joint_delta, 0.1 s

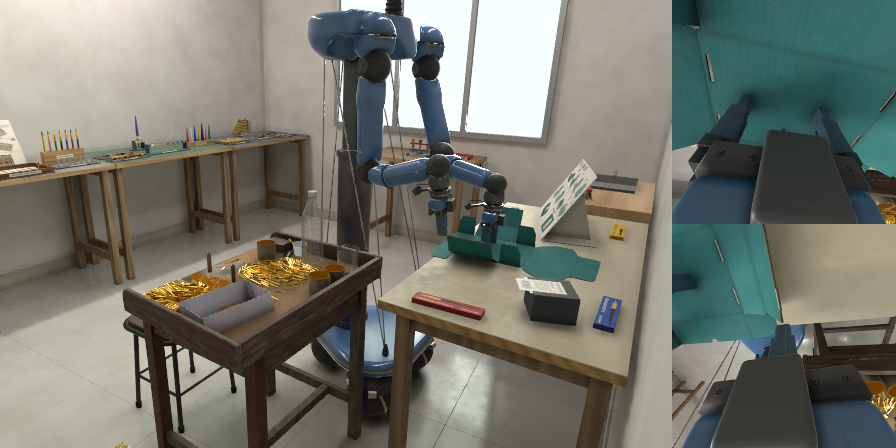R joints 17 -7 116 10 -106 -15, 389 -272 111, 9 14 -99, 2 -99 -14, 0. L joints -31 18 67 0 -86 31, 478 -20 15, 0 0 -100, 1 -100 0, 90. Torso joints 745. Base. Camera 905 -1683 596, -53 79 -30, 83 56 2

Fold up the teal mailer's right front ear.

R471475476463538513500 L501503477501518498501 T499 B500500500
